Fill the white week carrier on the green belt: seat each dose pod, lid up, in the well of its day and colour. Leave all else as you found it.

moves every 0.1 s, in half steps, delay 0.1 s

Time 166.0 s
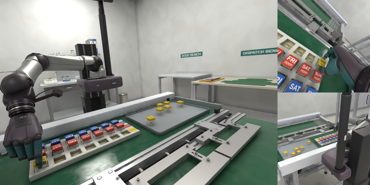C512 R425563335500600500559500419014t515527624i515567625m507545563r490543556l478542551e369491433

hold
hold
R500500503
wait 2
Rt500508498i501493498
R500500503t500499500i500499500
Rt500498500i500502500
Rt500496500i500504500
hold
Rt500497500
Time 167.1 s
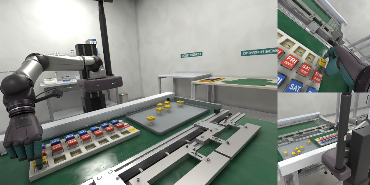C512 R425564335500600500559500419018t515525624i515571625m507545563r490543556l478542551e369491433

Rt500496500
hold
R500492503t500495500
R500484503t500495501
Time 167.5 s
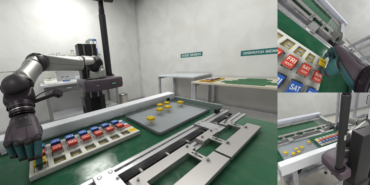C512 R425563335500600500559500419019t515524624i515571625m507545563r490543556l478542551e369491433

R504472507
R514460515m500500501
R530458529t500501500m500499505r500499502l500500502e496466507
R551466548m500498507r500498506l501498505e497456508
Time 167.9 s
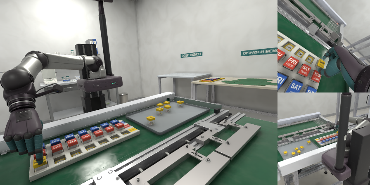C512 R428557338500600500559500419022t514520625i515571625m507544566r490542557l478542552e369486434

R574478570m500499507r500499504l500499503e500444511
R596488590500502500500t500501500m500500506r501497504l501498505e513428507
R610496605r500498504e528416504
R619498611500502500500e545410498
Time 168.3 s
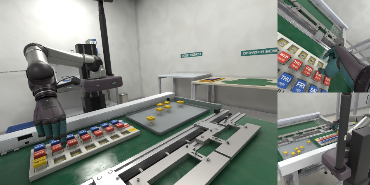C512 R445555353500600500558500419021t515521625i515572625m507543573r490539563l479539558e370475436

R620500615m499500501r500500502l500500502e560410493
R620500615501502499500r500500502e572418489
R620502615501502499500m500500501r500501501e573434487
R620502612r500501501e571458482
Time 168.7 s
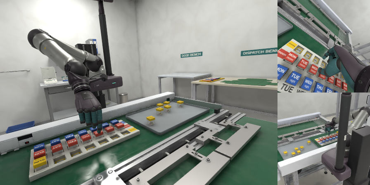C512 R463556370500600500558500418021t515521625i515572625m506543574r490540565l478539560e382460434

R619500611500502500500e566480476
R619500611500504500500e566496471
R619500611e573506467
R620500612e582512464
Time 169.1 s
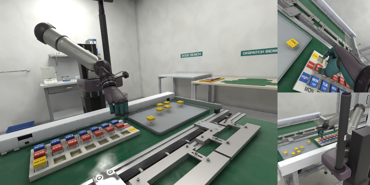C512 R484556389500600500556500417021t515521625i515572625m506543574r490540566l478539560e394458430

R620502612e592516463
R620502612501502499500e606518466
R619502611e615518471
R619500611500502500500e627520477
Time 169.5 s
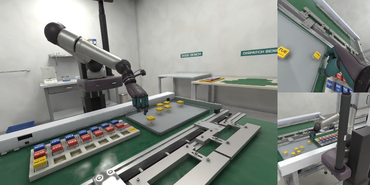C512 R506557408500600500555500417021t515521625i515572625m506543574r490540566l478539560e411460424

R619500611e635522485
R619502611500502500500e642524496
R610502605e634524505
R595502592500502500500e619522512
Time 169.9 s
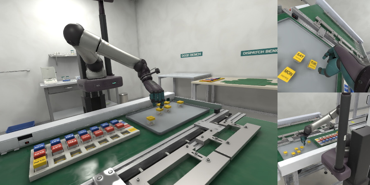C512 R529557429500600500555500416021t515521625i515572625m506543574r490540566l478539560e435464422

R572500570e594520515
R548500548
R527500529
hold
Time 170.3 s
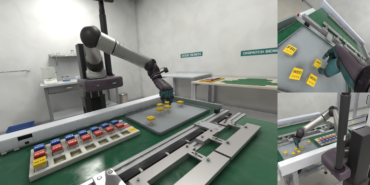C512 R537557437499600500554501416021t515521625i515572625m506543574r490540566l478539560e448467424

R503498506
hold
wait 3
R496498498
R494498497
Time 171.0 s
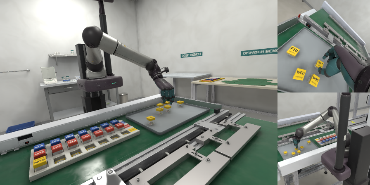C512 R538557437500600500554500416021t515521625i515572625m506543574r490540566l478539560e449467424

hold
hold
hold
R499512501t500497500i500503500
R497526503499498499500
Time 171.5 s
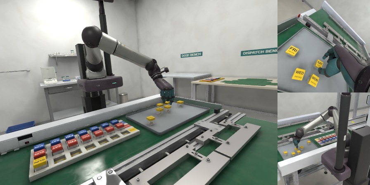C512 R537557437500600500554500416021t515521625i515572625m506543574r490540566l478539560e448467424

R497532503
R496530501i500501500
R497518500
hold
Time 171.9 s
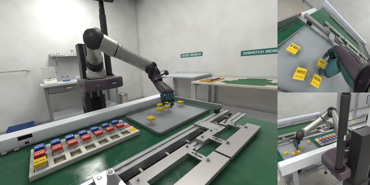C512 R537563437500600500555500416025t514518625i515575625m506543574r490540566l478539560e450470424

R497500500500500500500
hold
hold
Rt501506500i500496500
hold
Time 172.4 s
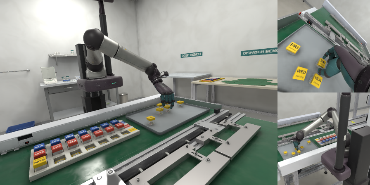C512 R537563437500600500555500416024t515520625i515574625m506543574r490540566l478539560e450470424

Rt500506500i500496500
Rt500505500i500496500
Rt500505500i500496500
Rt500505500i500496500
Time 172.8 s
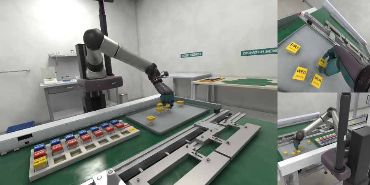C512 R537563437500600500555500416015t515526625i515570625m506543574r490540566l478539560e450470424

R499500501t500503499i500497499
Rt500508498i501492498m500500498r500500498l500500498
Rt501513496i502487497m500500497r500500497l501500497
Rt501514496i502486497m500500497r500500497
R497494500m500500497r500500497l501501497
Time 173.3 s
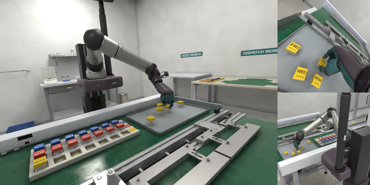C512 R537564437500600500555500416012t515528624i515568625m507543571r490540563l479539557e450470424

R497486500m500500497r500500497
R499474501m500500497r500500497l500500498e492492500
R499462501i502486496m500500497r500500497l500500498
R494456497
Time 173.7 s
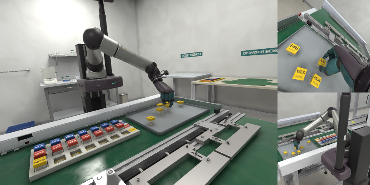C512 R538559437500600500555500416012t515528624i516568625m507544567r490540559l479540554e449468424

R485456490m500500497r500501498l500501498
R471462475
R453472459e438478493
R430482437m500501498r499501499l500501499e413482489
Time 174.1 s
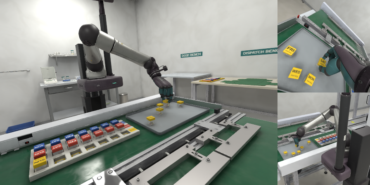C512 R534553433500600500555500416012t515528624i516568625m507544565r490541558l479541552e442463424

R410492420500498500500e390484488
R395496406e377484495
R390498401t502514496r500501499l500500499e373484502
R388498399e375486511
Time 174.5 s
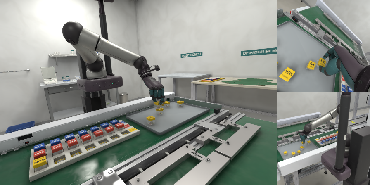C512 R517552418500600500555500417013t515528624i516568625m507545563r490542557l478542551e422460423

R390500401e384490516
R390500401e389490522
R388500399500498500500e397490528
R388500399e406492531
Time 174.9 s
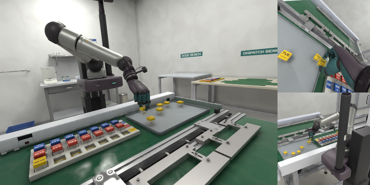C512 R498553400500600500556500417013t515528624i516568625m507545563r490542556l478542551e402458427

R390500401e417496532
R390500401e427498530
R390500401e436504528
R391498399e438510525
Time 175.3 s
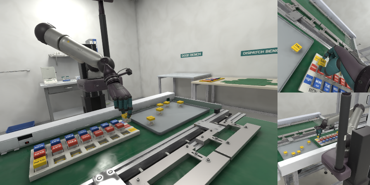C512 R478553382500600500556500417013t515528624i516568625m507545563r490542556l478542551e388458432

R391500399e441522520
R391500399e440538515
R390498401500498500500e442552511
R390498401e442566508
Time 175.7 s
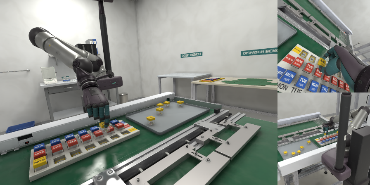C512 R457553362500600501557500418013t515528624i516568625m507545563r490542556l478542551e378464435

R390498401e449576504
R399500408497498500500
R412500421
R432500440
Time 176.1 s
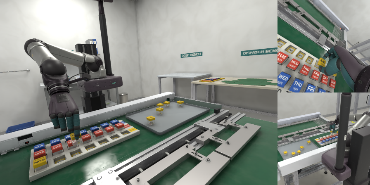C512 R441553348500600500557500418013t515528624i516568625m507545563r490542556l478542551e370476436

R453500459
R474498478
R486498491
hold
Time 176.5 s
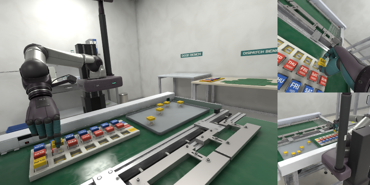C512 R434553342500600500558500418013t515528624i516568625m507545563r490542556l478542551e369480435

hold
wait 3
R504498504
hold
R504496504
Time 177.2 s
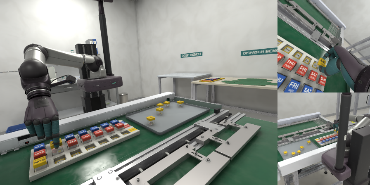C512 R434553342500600500557500418013t515528624i516568625m507545563r490542556l478542551e369479435

hold
hold
hold
R500512503500498500500
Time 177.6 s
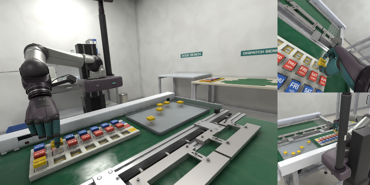C512 R435553342500600500557500418013t515528624i516568625m507545563r490542556l478542551e369479435

R497526503e496530496
R497536503500496500500e497532494
R496534501e499526496
R499530501500498500500e500520497
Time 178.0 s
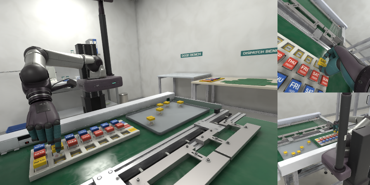C512 R434559342500600500559500419013t515528624i516568625m507545563r490542556l478542551e369484435

R500526503
R501520504
R500514503
hold
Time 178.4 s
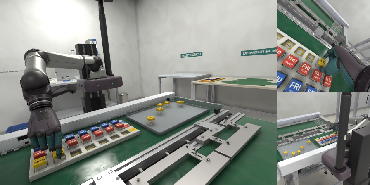C512 R434563342500600500559500419013t516528624i516568625m507545563r490542556l478542551e369486434

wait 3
R500500503
hold
hold
Rt501507499i501493499
Rt500501500i500500501
R500500503t500498500i500502500
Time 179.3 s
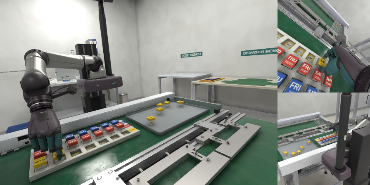C512 R434563342500600500559500419014t516527624i516569626m507545563r490542556l478542551e369486434

Rt500497500i500503500
hold
R500500503
Rt500497500i500500499
Ri500499500
Rt500496500i500499500
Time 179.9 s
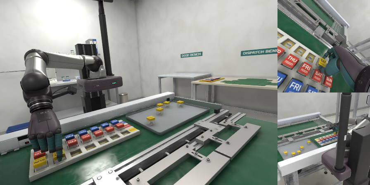C512 R434563342500600500559500419016t516527624i516571625m507545563r490542556l478542551e369486434

hold
R500492503t500495501
R500482503
R505470506t500495501
R512460513
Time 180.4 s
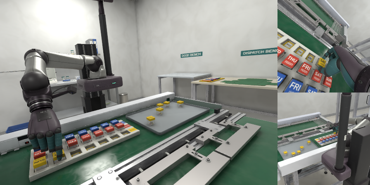C512 R434561342500600500559500419020t515522625i516571625m507545563r490542556l478542551e369485434

R529460528t500499500m500499504r500500503l500499503
R548466545i500501500m500500506r500499504e505456506
R570478566m500500506r500497504l501498506e513446505
R591488585i499501500m500500506r500499505e525436501
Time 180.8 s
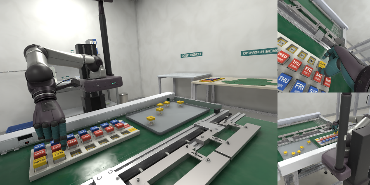C512 R440556347500600500559500419021t515522625i516571625m507544568r490541559l478541554e370477435

R606496598m500499505r500500504l500500503e543426496
R612498604r500501503l500500502e555426492
R613500605r500500502e563434488
R613500605r500500502l501500501e568444485
